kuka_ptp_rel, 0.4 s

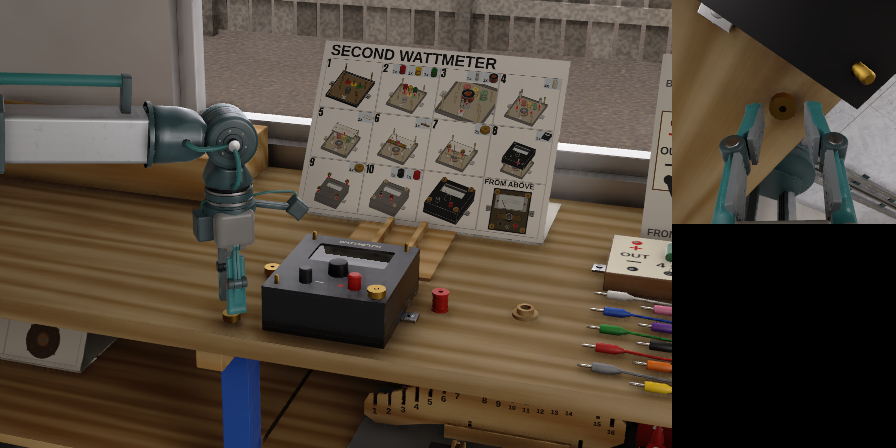R joints -30 85 154 154 0 -85 -2, 710 384 37, 0 0 -100, 54 -84 0, 33. Torso joints 607. Base. Camera 1167 -916 702, -22 90 -38, 97 24 1

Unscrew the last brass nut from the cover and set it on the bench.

PTP_REL {A1 1.71, A2 4.73, A3 17.3, A4 17.3, A5 0.04, A6 -4.78, A7 42.38}
GRIP(29.4)
